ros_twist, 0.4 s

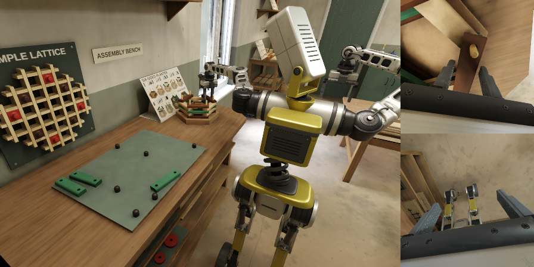R 378 -142 295, 0 0 -100, 0 -100 0, 110. L 463 585 122, 0 0 -100, 87 -50 0, 48. Base. Camera -818 -21 632, 77 40 -49, 47 -88 3

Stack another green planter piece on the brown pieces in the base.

right_twist: {linear: {x: 0.000, y: 0.000, z: 0.000}, angular: {x: 0.00, y: 0.00, z: 0.00}}
right_gripper: {position: 0.110}
left_twist: {linear: {x: -0.004, y: 0.001, z: 0.075}, angular: {x: 0.00, y: 0.00, z: 0.00}}
left_gripper: {position: 0.048}
cmd_vel: {linear: {x: 0.000, y: 0.000}, angular: {z: 0.000}}
